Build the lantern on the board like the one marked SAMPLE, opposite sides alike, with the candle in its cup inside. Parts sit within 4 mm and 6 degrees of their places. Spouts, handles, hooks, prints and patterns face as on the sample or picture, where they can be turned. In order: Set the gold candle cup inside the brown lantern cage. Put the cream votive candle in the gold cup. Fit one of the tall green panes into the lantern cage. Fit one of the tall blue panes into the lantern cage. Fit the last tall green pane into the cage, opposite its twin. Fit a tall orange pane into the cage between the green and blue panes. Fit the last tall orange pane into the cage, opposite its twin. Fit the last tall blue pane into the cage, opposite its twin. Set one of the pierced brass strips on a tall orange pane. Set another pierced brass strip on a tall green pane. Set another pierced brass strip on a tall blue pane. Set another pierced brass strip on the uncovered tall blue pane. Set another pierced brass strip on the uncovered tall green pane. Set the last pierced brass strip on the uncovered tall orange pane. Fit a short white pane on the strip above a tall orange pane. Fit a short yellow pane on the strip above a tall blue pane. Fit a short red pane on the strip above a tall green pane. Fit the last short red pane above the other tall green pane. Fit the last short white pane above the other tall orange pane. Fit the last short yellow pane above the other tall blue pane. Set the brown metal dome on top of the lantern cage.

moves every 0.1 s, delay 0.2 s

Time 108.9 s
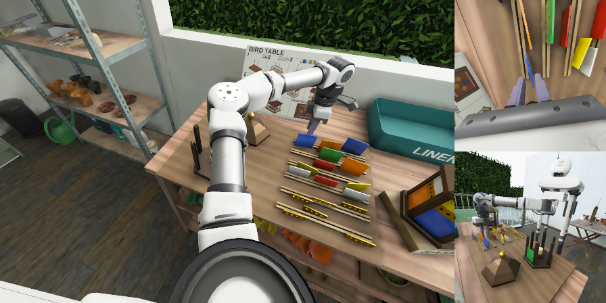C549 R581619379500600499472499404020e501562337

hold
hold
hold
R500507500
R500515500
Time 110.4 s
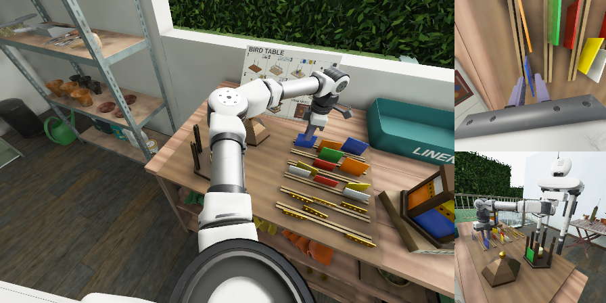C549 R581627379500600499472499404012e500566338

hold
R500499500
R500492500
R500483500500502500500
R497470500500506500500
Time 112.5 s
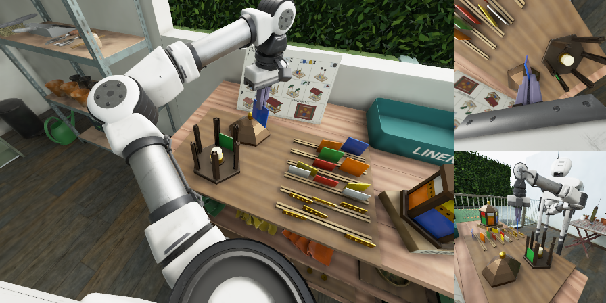C549 R522584367500600500412500453002e449551315

R447499489500515501500e469500467
R447500490500516500500e472497465
R447500490500516500500e474498465
R448500489500515501500e477503467
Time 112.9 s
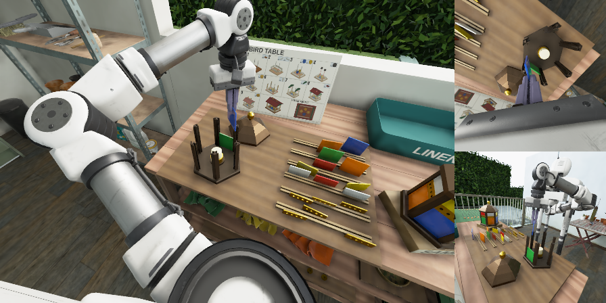C549 R499583363500600500403500474002e435549300

R451502490500514501500e482498468
R464506493500511500500e487497474
R479507496500507500500e492501485
R490506498
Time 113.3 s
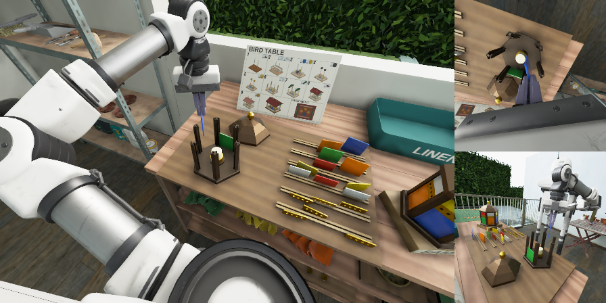C549 R478584359500600500400500495002e427549287

R496503500
hold
R500500500
hold
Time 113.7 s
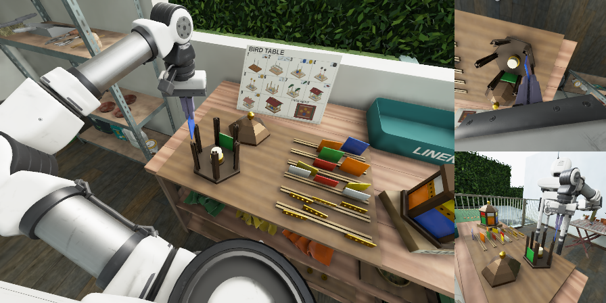C549 R474586358500600500400500500002e426550285

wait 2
R500504500
R500508501500501500500
R500511501
R500512500500500500500
R500517500
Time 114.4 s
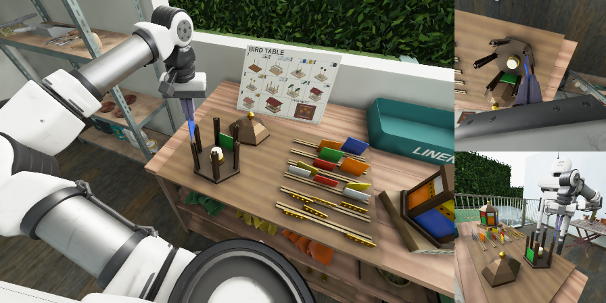C549 R474588359500600499400500500002e425551285

R500524500
R500532500
R500535500
R500537500
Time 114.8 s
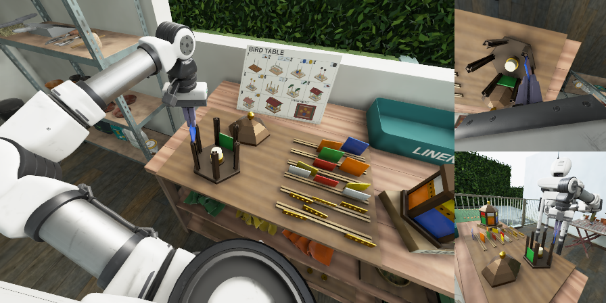C549 R474597359500600500400500500002e424556285

R500537500
R500537500
R499534499
R500526499
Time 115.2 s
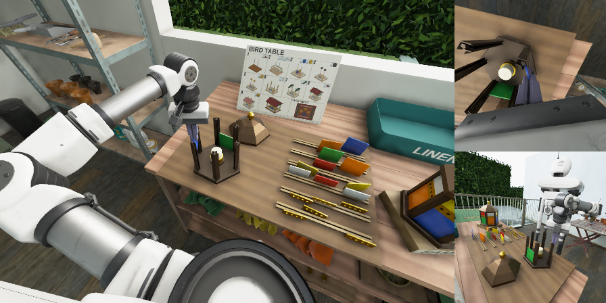C549 R474611359500600499400500500002e422562285

R500516500500500500518
R500508500
hold
hold
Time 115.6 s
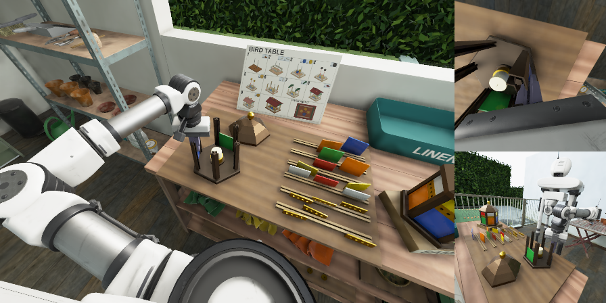C549 R474622359500600500400500500002e421568285

hold
hold
hold
hold
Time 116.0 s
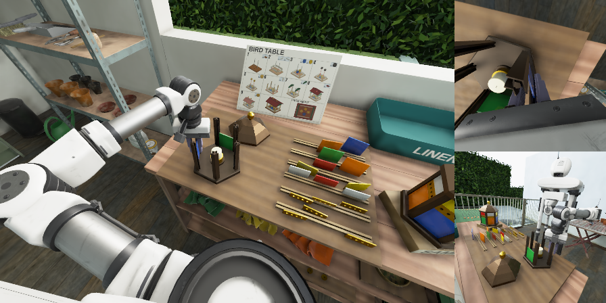C549 R474623358500600499400500500020e421568285

hold
R500492500
R503484500500499500500
R516480501500495500500
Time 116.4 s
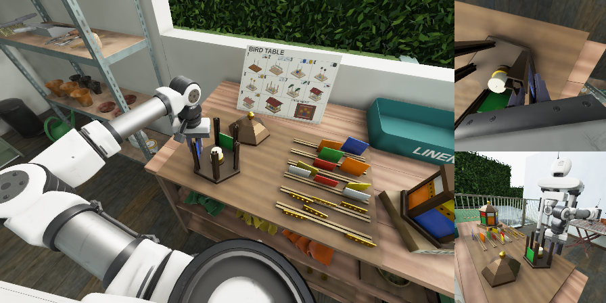C549 R474623358500600499400500500020e421567285

R533481501500490500500
R545485501500487500500
R551491500500486500500
R553495500500486500500
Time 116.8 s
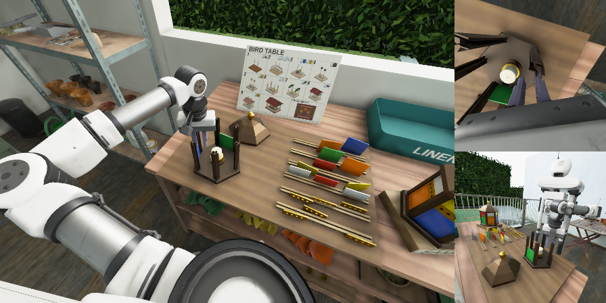C549 R483614359500600500401500490020e426562292

R554498501500487500500
R554499501500487499500
R554500500500486499500
R553500500500486500500
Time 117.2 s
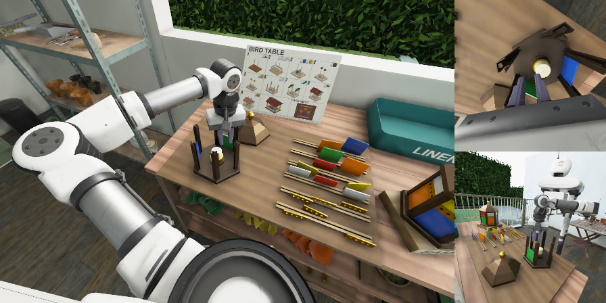C549 R506613359499600500405499470020e436558305

R554500501500486500500
R554499501500486499500e537490528
R553500500500486499500
R553500500500486500500
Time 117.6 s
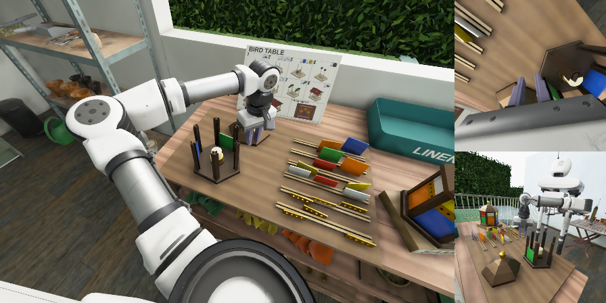C549 R529613359499600499413499451020e451554318

R553500500500486500500
R554500501500486500500
R553500501501487499500
R553500500501487499500
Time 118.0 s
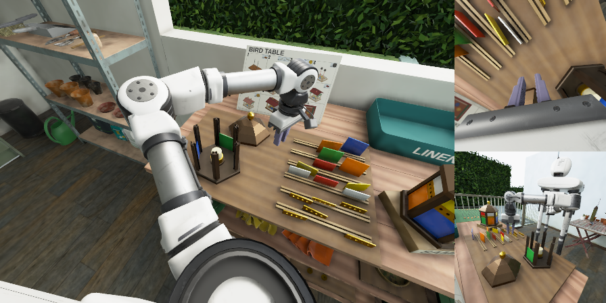C549 R552613358499600499425499434020e470552328

R553500500500486499500
R554501501500486500500
R553503501501487500500
R552506500501487500500
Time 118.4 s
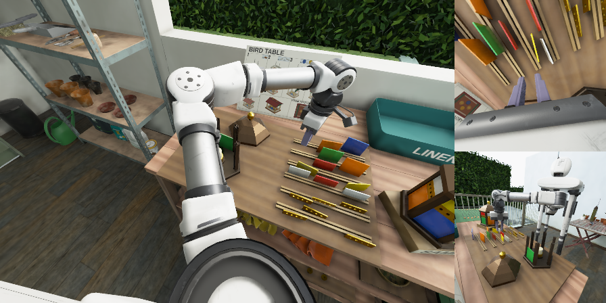C549 R575613358500600499440499420020e491552334

R548509500500487499500
R533513500500491499500
R516515501501495500500
R504510501501498500500
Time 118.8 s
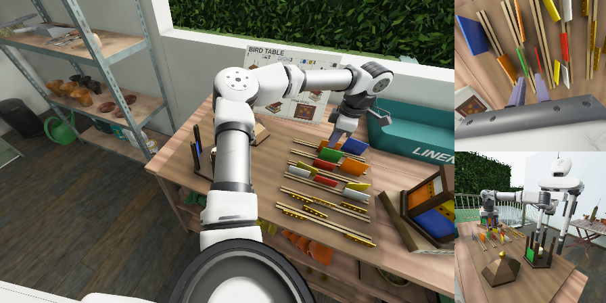C549 R596616358499600499457499410020e509555336

R501504500
hold
hold
hold
